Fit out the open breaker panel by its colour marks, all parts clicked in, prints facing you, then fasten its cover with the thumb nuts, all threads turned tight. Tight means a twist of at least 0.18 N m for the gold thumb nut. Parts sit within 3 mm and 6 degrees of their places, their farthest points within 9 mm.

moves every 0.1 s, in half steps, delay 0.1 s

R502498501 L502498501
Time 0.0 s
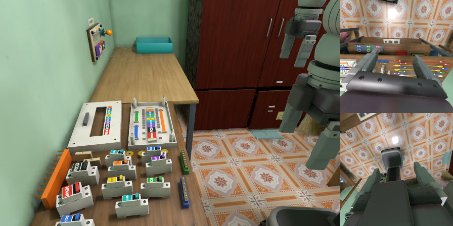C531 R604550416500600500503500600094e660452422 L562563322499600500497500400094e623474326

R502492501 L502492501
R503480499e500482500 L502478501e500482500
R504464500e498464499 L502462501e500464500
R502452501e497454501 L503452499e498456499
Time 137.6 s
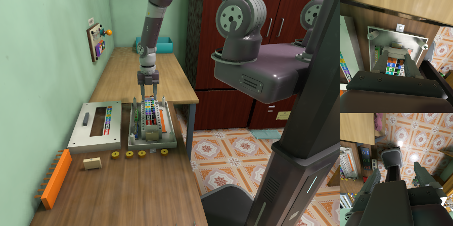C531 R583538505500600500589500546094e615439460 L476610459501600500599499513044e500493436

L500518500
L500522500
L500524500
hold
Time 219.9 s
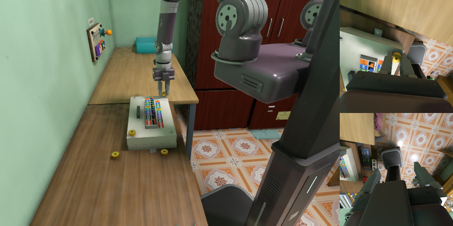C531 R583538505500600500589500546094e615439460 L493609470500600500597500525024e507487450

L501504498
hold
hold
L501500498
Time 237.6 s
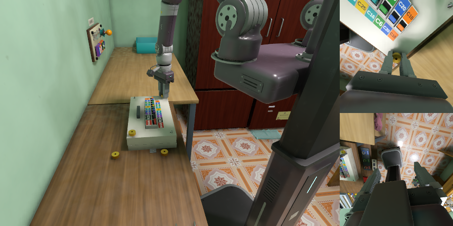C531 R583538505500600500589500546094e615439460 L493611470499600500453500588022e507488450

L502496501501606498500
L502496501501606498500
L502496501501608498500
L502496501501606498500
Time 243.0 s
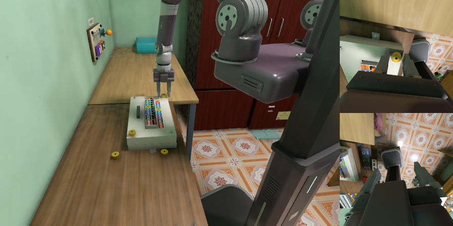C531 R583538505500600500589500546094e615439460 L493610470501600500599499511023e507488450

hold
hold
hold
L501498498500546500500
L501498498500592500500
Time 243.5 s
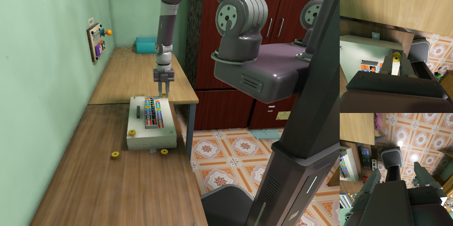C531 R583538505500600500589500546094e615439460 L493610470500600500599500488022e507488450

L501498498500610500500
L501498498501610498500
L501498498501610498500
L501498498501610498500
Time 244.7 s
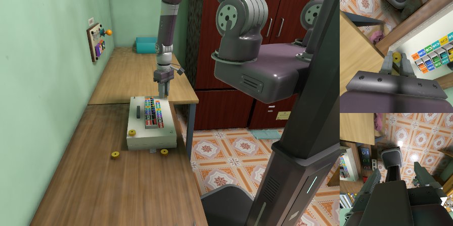C531 R583538505500600500589500546094e615439460 L493610470500600500423500437023e508488450

L502498501501616498500
L503498499500616500500
L503498499500614500500
L501498498501606498500
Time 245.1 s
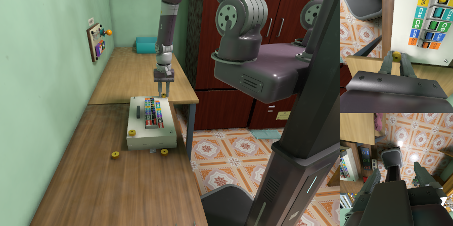C531 R583538505500600500589500546094e615439460 L493610470500600500401500514024e508488450

L501498498501568498500
L501498498502528501500
hold
hold
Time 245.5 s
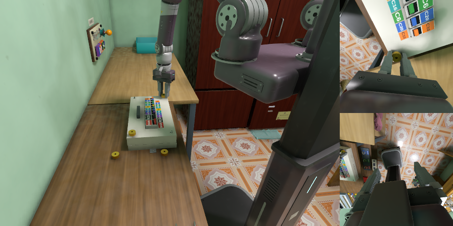C531 R583538505500600500589500546094e615439460 L493610470500600500410500543024e507488450

hold
hold
L501500498
hold
hold
L501500498500500500514
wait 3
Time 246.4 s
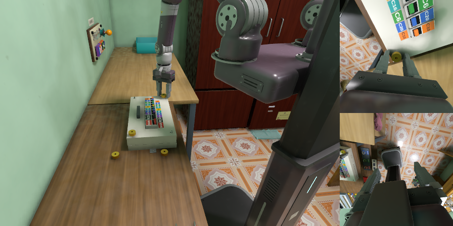C531 R583538505500600500589500546094e615439460 L493611470500600500410500543038e507488450

L501498498500478500500
L501498498499436502500
L500498500499406502500
L501498498499396502500
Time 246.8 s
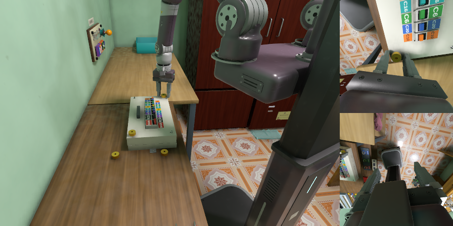C531 R583538505500600500589500546094e615439460 L493610470500600500400500504038e507488450

L501498498500394500500
L501498498500394500500
L501498498500394500500
L501498498499396502500
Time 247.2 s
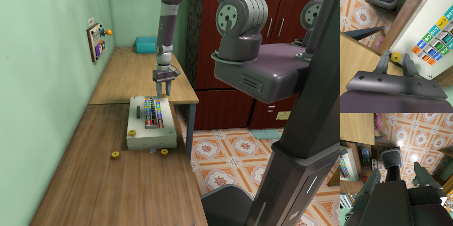C531 R583538505500600500589500546094e615439460 L493610470500600500426500433038e507488450

L503498499499394502500
L503498499499394502500
L501498498500396500500
L501498498500396500500
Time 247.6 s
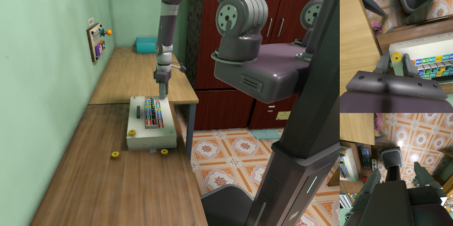C531 R583538505500600500589500546094e615439460 L493610470500600499494499400038e507488450

L501500498499394502500
L501500498499394502500
L501486498501418503500
L501466494502458501500
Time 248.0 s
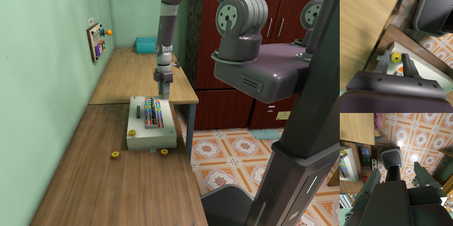C531 R583538505500600500589500546094e615439460 L493610470500600499561500421038e507488450

L503448479500480500500
L504438456500480500500
L504446438500472500504
L504466426500466500500
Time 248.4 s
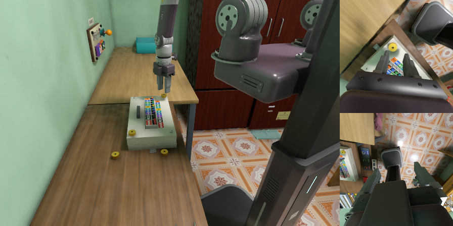C531 R583538505500600499589500546094e615439460 L493598460500600501577500436042e509476442

L502486420498464499500
L503498419498464499500
L504504417498464499500
L506508418497464501500
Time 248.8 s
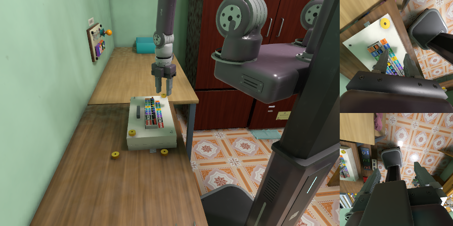C531 R583538505500600499589500546094e615439460 L493597445501600500590500456042e505473433

L506508418499462502500
Re501500498 L506510418500462500500e481506450
Re499502502 L503508419500464500500e491508439
Re500500500 L505508420500464500500e501510431
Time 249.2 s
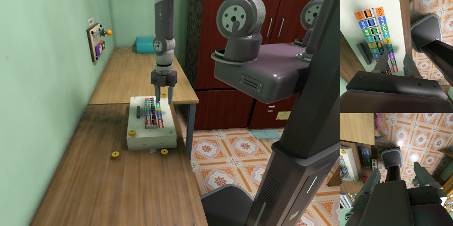C531 R583538505500600499589500546094e615439460 L494600428500600500598500482042e501473423

Re499500502 L505508420500462500500e506510430
Re500500500 L505510420500462500500e509512429
Re498500499 L504510421500464500500e509512429
L504508421500464500500e505510431
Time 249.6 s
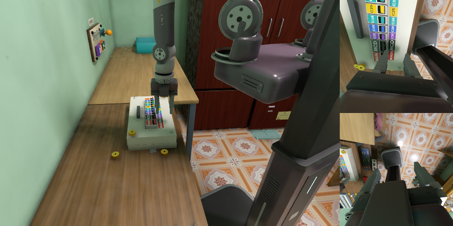C531 R583538505500600499589500546094e615439460 L494602411500600500600500509042e503476408

Re501502498 L504508421500462500500e507510432
Re501498498 L504510421500462500500e508512431
L504512421500464500500e504514433
Re501500498 L504514421500464500500e507516432
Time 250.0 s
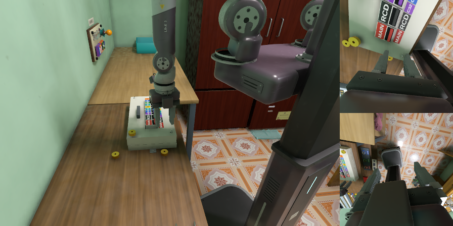C531 R583538505500600500589500546094e615439460 L495604394500600500593500536042e503478394

Re500498500 L503516430500468500500e509520441
Re499496502 L500518447500476500500e509522457
L500516468500484500500e508520474
Le509510489
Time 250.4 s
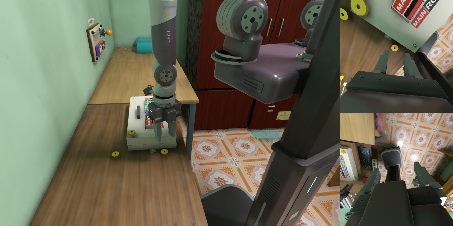C531 R583538505500600500589500546094e615439460 L495608382501600500585499553042e503482384

L499500497
hold
hold
L500518500e474518492
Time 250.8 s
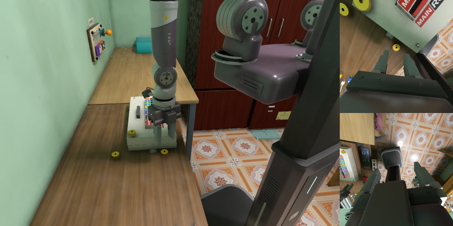C531 R583538505500600500589500546094e615439460 L495608381501600500584500554042e504482383

L501542503e457540491
Re500504500 L501558503500502500500e460558493
L500562500
L502554501
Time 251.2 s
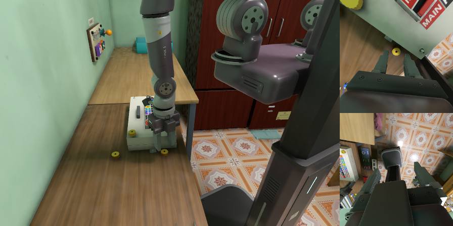C531 R583538505500600500589500546094e615439460 L495620382501600500585499553042e496493382

L504542500
L503524499
hold
L502498501
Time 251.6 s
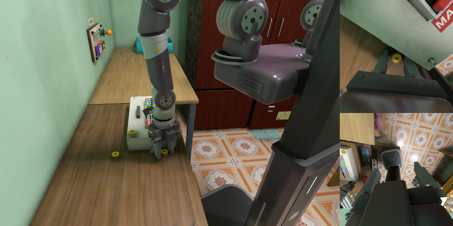C531 R583538505500600500589500546094e615439460 L495626382501600500585499553042e494499381

L502496501499500502460
L502498501500500500460
L503498499500500500460
hold
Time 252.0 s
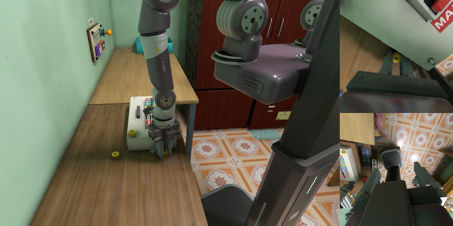C531 R583538505500600500589500546094e615439460 L495626382501600500585500553023e494499382

hold
hold
L502480501
L502458501500498500500
L502432504500494500500
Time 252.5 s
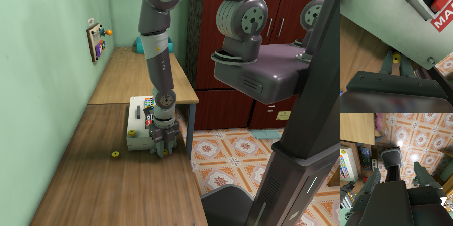C531 R583538505500600500589500546094e615439460 L495623382500600500585500553023e495495382

L504416509500490500500
Re498500499 L507416516500482500500e516420516
Re498500499 L512428523501474498500e507430520
Re502500501 L513450526501470498500e500452523
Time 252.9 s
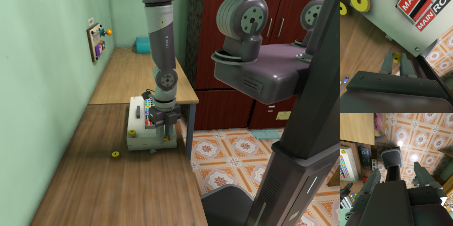C531 R583538505500600500589500546094e615439460 L496607384500600500579500561023e499479386

L514472529501466498500
L514488529500464500500
L513496530500466500500
L514504529500466500500
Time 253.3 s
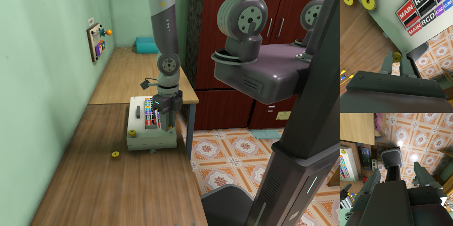C531 R583538505500600500589500546094e615439460 L498602391500600500561500579023e499475392

L515510527500466500500
L511520520500474500500
L508528514500484500500
L505520507
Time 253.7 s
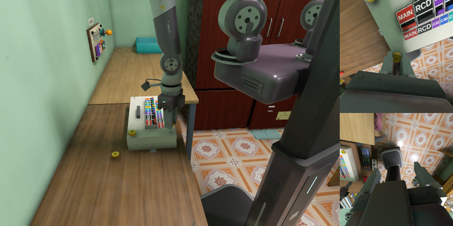C531 R583538505500600500589500546094e615439460 L501605396501600500543500590023e497480397

L502504501502498501500
hold
hold
L503502499
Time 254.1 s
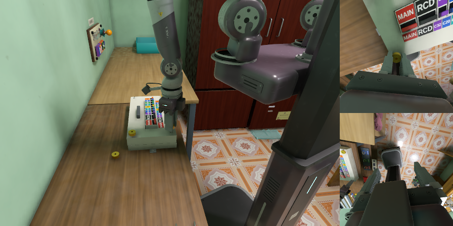C531 R583538505500600500589500546094e615439460 L501607397500600501541499591023e496480396

L504506498
L504506498
L504506498
L505506499
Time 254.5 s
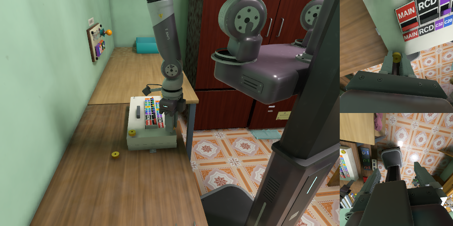C531 R583538505500600500589500546094e615439460 L501608396500600500542499591023e496482396

L505506499
L504506498
L501506498
hold
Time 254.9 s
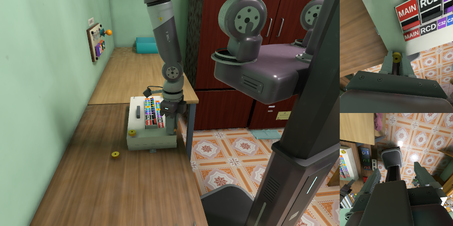C531 R583538505500600500589500546094e615439460 L502610396500600501542499591023e495484396

hold
hold
L503500499
L501502498500506500500
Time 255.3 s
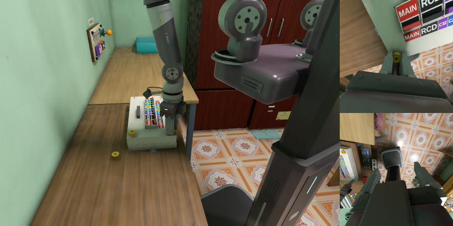C531 R583538505500600500589500546094e615439460 L501611396500600501542499591023e495484396

L501502498500544500500
L501502498500586500500
L501502498502606501500
L501502498502610501500
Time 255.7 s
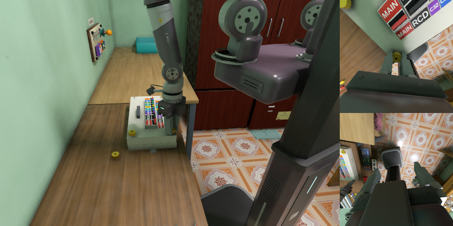C531 R583538505500600500589500546094e615439460 L501611396500600500581500559023e495484396

L501502498500612500500
L501502498501612498500
L501502498503612499500
L503502499503610499500
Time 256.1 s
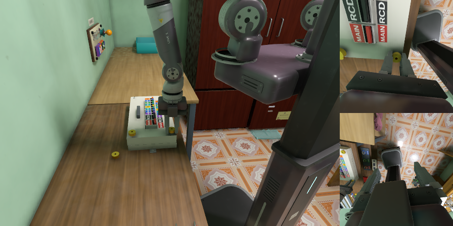C531 R583538505500600500589500546094e615439460 L501611396500600500598500482022e495484396

L503502499501610498500
L503502499501612498500
L503502499501612498500
L503502499501612498500
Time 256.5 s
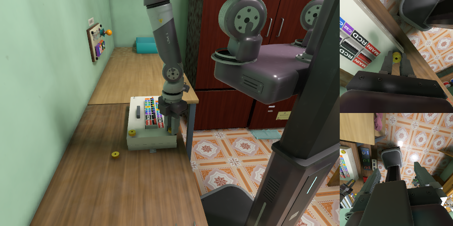C531 R583538505500600500589500546094e615439460 L501611396500600499555500416022e494484397

L503502499501610498500
L503500499501610498500
L503500499501612498500
L501500498501612498500
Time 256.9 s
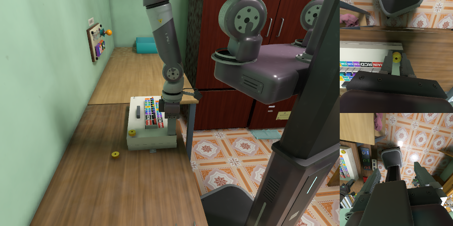C531 R583538505500600500589500546094e615439460 L501611396500600499477499403022e494485397

L501500498501610498500e501502498
L501500498501610498500
L501500498503610499500
L501500498503612499500
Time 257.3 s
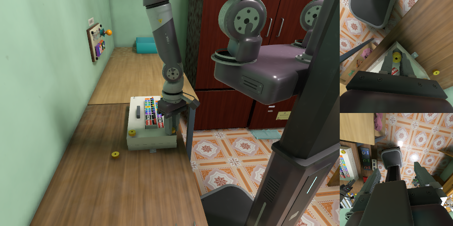C531 R583538505500600500589500546094e615439460 L501611396500600499414499449022e494485397

L501500498503610499500
L501500498503610499500
L501500498503610499500
L501500498500610500500
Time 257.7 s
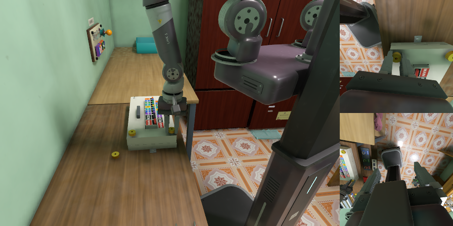C531 R583538505500600500589500546094e615439460 L501611396500600500404500528022e494485396

L501500498500610500500
L501500498503610499500
L501500498503608499500
L501500498502602501500
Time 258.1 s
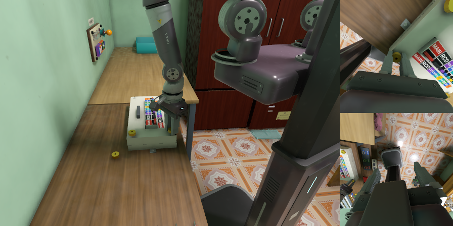C531 R583538505500600500589500546094e615439460 L501611396500600500454500589022e493485396

L501500498500566500500
hold
hold
hold
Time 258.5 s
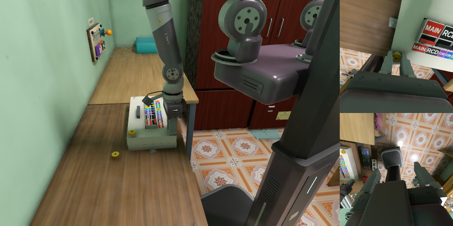C531 R583538505500600500589500546094e615439460 L501611396500600500481500598022e494485396

L501500498502500501515
hold
hold
hold
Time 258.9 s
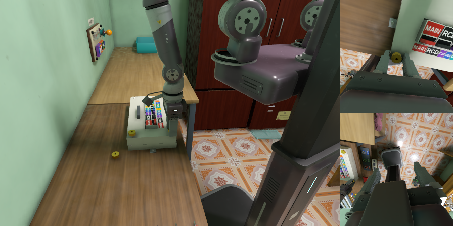C531 R583538505500600500589500546094e615439460 L501611396500600501481499598037e494485396

L502498501498476499500
L502498501498434499500
L503498499500404500500
L503498499500394500500
